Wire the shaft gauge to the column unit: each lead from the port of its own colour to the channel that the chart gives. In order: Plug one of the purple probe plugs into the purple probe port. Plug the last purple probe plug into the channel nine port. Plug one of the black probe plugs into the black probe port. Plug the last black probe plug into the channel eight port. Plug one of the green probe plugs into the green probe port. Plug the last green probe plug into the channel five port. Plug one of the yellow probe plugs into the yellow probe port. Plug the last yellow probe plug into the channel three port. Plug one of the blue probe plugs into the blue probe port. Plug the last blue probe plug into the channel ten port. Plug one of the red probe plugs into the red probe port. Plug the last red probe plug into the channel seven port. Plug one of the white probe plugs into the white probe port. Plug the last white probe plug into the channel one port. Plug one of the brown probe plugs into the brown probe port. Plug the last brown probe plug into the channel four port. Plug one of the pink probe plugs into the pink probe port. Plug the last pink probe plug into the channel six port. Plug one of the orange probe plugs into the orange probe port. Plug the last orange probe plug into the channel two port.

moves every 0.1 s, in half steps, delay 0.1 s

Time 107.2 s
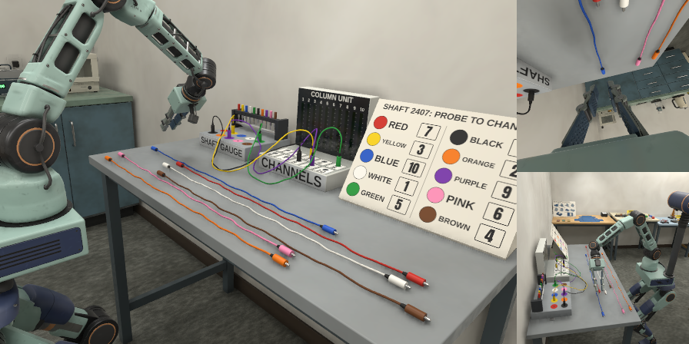C519 R425578573449565557426501433024e414484478

R482550521
R489528511
R496512504
hold
hold
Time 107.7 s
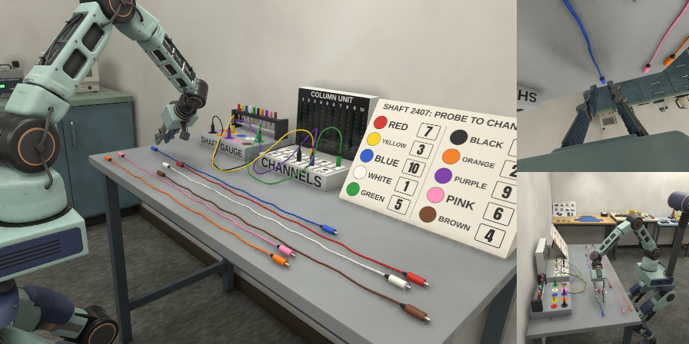C519 R420590579449564557425500433024e416489484

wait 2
R495504508
R487508517e491508515
R476518528
R469526538500502500500
R471532536
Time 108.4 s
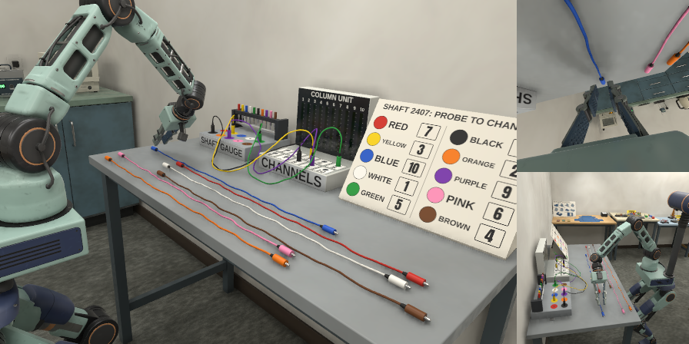C519 R417592582449564557426500433024e415491487

R476534526
R487526515
R493518507
hold
hold
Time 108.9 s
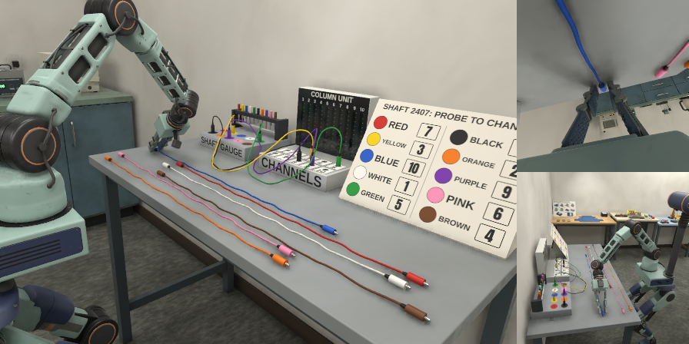C519 R411599588449564558425500434024e414496493

R500504500
R500504500498500500490
R500504500498500500490
R498504500500500500478
hold
hold
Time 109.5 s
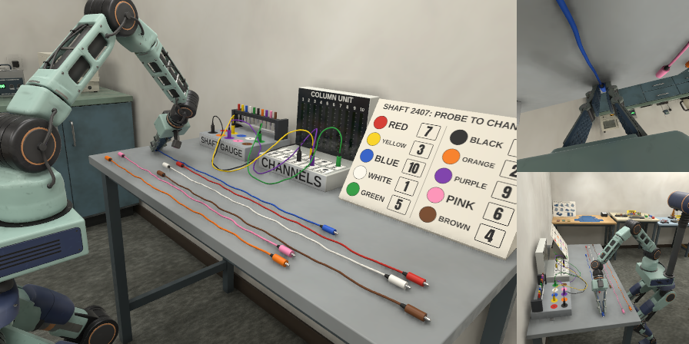C519 R411599589449564558425500434014e414496493

hold
hold
hold
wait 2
R504484500
R510458501
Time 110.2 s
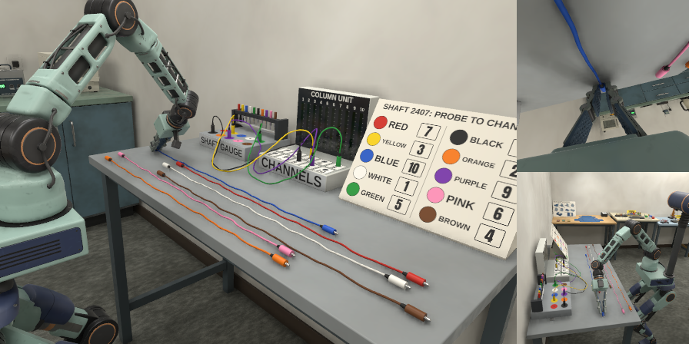C519 R411599588449564557425500434013e414495492

R522422504498496494500
R528400506499490488500
R531400509496482476500
R535414509495474463500
R541430511495470457500
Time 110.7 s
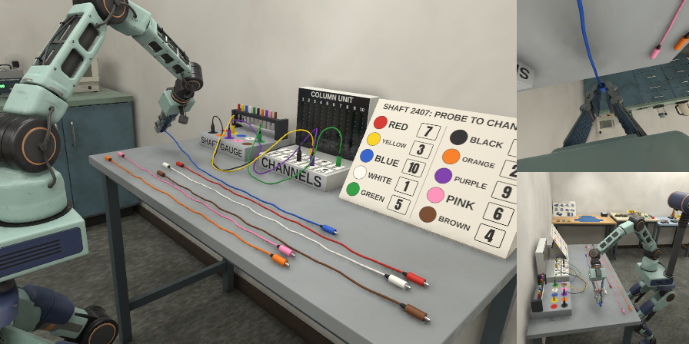C519 R417579590452570553430506429013e410489487

R543442511498470456500
R545454512496470456500
R549460514496470456500
R555472514495470457500
R557478515495470457500
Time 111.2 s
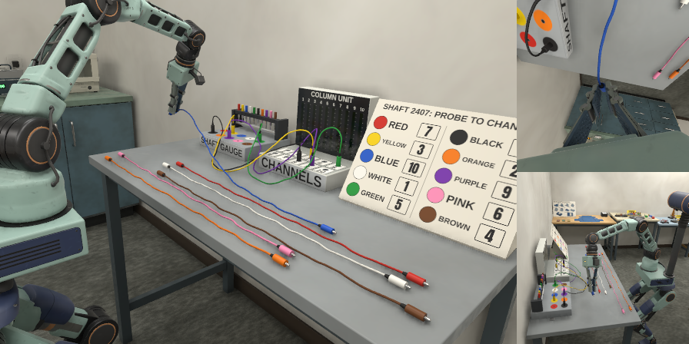C519 R430563593473588539461526412013e406491491

R559484515497470458500
R561490515497470458500
R561496513496470456500
R561500515496470456500
R561500515496470456500
